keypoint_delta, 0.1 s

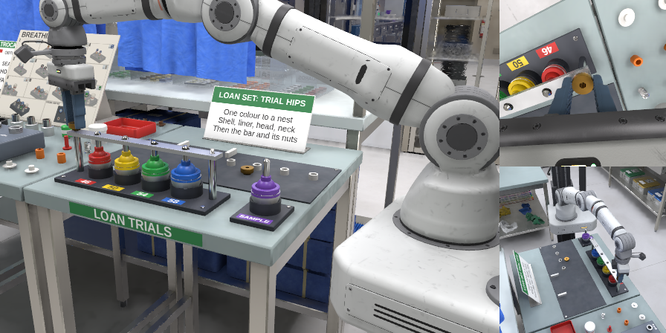R -363 242 992, 0 100 1, -72 0 69, 27. Camera 359, 1 32 95, 100 -2 0

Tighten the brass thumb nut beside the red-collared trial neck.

R500500501479500492520501505
